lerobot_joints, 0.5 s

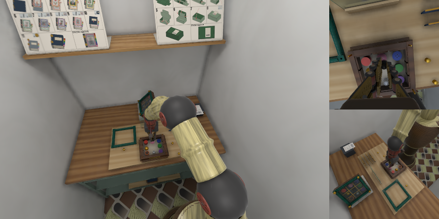R joints -34 35 26 82 0 37 23, 559 352 101, 0 0 -100, 18 -98 0, 12. Torso joints 338. Base. Camera 58 207 988, 67 8 -74, 12 -99 0
{"j1.pos": -33.6, "j2.pos": 34.7, "j3.pos": 26.1, "j4.pos": 81.8, "j5.pos": -0.1, "j6.pos": 36.7, "j7.pos": 23.3, "grip.pos": 9, "t1.pos": 338.2, "forward.pos": 0.0, "left.pos": 0.0, "turn_left.pos": 0.0}

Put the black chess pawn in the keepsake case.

{"j1.pos": -35.1, "j2.pos": 31.8, "j3.pos": 28.4, "j4.pos": 86.2, "j5.pos": 0.3, "j6.pos": 33.6, "j7.pos": 24.4, "grip.pos": 6, "t1.pos": 338.2, "forward.pos": 0.1, "left.pos": 0.0, "turn_left.pos": 0.0}
